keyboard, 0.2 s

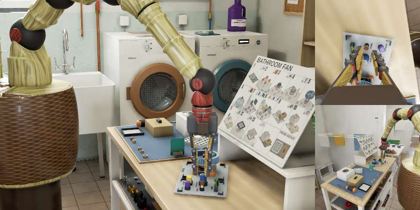R 139 537 1346, 1 100 0, -100 1 1, 22. Base. Camera 616, 0 24 97, 100 0 0

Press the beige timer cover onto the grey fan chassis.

> a6 r20 w28 q1
